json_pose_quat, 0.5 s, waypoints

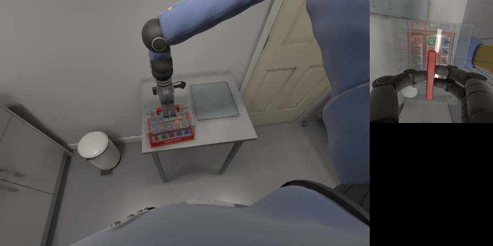R 616 -4 1029, -1 0 -100, -100 -7 1, 10, tips 0 -19 158, 15 14 160, -15 14 160. Base. Head -8 57. Camera 128 -14 1676, 53 -7 -84, -14 -99 0
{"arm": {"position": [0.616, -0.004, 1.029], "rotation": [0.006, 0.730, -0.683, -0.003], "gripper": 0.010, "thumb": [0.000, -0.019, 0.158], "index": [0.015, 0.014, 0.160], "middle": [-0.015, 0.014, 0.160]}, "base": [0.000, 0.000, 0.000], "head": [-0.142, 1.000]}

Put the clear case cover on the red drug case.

{"arm": {"position": [0.616, -0.004, 1.023], "rotation": [0.005, 0.730, -0.683, -0.003], "gripper": 0.000, "thumb": [0.000, -0.005, 0.151], "index": [0.015, 0.002, 0.154], "middle": [-0.015, 0.002, 0.153]}, "head": [-0.142, 0.997]}
